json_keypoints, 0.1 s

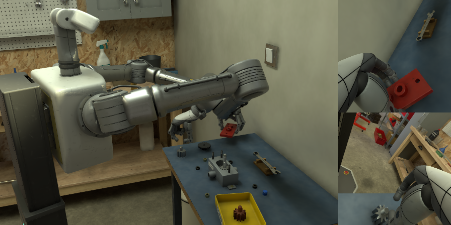R 470 -2 67, -3 5 -100, -58 81 5, 10, tips 17 32 122, 18 70 124, 7 47 80, -11 43 71. L 729 -20 58, 0 0 -100, -54 84 0, 51, tips 13 -16 134, 26 -83 135, 6 -83 135, -11 -46 60. Base. Camera -232 -1016 692, 50 78 -37, 83 -55 -4
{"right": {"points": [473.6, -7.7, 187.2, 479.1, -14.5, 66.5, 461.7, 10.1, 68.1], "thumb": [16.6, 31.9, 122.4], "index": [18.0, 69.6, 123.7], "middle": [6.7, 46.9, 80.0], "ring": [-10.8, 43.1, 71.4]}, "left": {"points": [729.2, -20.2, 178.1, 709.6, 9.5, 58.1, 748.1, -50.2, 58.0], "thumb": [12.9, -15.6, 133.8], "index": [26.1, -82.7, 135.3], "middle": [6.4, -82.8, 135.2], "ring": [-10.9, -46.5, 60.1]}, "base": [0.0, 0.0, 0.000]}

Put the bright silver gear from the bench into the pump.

{"right": {"points": [473.9, -6.0, 171.4, 480.0, -13.6, 50.8, 460.8, 10.3, 52.2], "thumb": [16.6, 32.2, 122.3], "index": [17.9, 69.2, 123.6], "middle": [6.6, 47.2, 80.0], "ring": [-11.0, 43.2, 70.6]}, "left": {"points": [729.2, -20.4, 178.8, 713.7, 3.1, 58.8, 744.0, -44.0, 58.7], "thumb": [11.9, -33.6, 130.8], "index": [25.5, -73.8, 133.5], "middle": [6.6, -73.9, 133.1], "ring": [-10.9, -45.9, 60.4]}}
